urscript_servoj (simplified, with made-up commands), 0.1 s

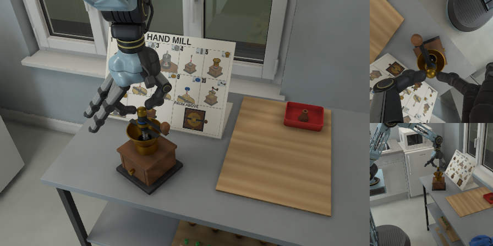R joints 22 27 29 104 -16 53 -122, 695 3 226, 0 0 -100, -71 70 0, 22, tips 0 -24 158, 30 124 157, 0 21 160, -30 123 159. Torso joints 520. Base. Camera 107 -351 769, 70 28 -66, 35 -94 -3
servoj([0.3907, 0.4728, 0.5078, 1.8175, -0.2789, 0.9181, -2.1217])
rq_move(219)
set_thumb([0.000, -0.024, 0.158])
set_index([0.030, 0.124, 0.157])
set_middle([0.000, 0.021, 0.160])
set_ring([-0.030, 0.123, 0.159])
set_torso([0.520])
set_base([0.000, 0.000, 0.0000])

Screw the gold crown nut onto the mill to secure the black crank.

servoj([0.4663, 0.4944, 0.6072, 1.8172, -0.3384, 0.9323, -2.4924])
rq_move(221)
set_thumb([0.000, -0.023, 0.158])
set_ring([-0.030, 0.125, 0.156])
